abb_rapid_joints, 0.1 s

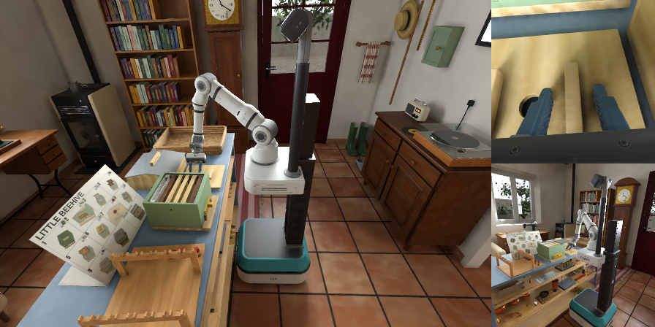R joints 23 51 116 59 58 13, 478 -2 849, 1 79 -61, 100 -1 1, 45. Torso joints 545. Base. Camera 105 1107 1647, 5 -83 -55, -100 -3 -4
MoveAbsJ [23.2,50.8,116.5,59.4,57.9,13.5], vmax, fine, tool0;
g_MoveTo 44.9;
Set_torso [545.0];
Set_base [0.0,0.0,0.0];

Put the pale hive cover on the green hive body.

MoveAbsJ [23.0,50.6,116.5,59.1,57.6,14.1], vmax, fine, tool0;
g_MoveTo 4.9;
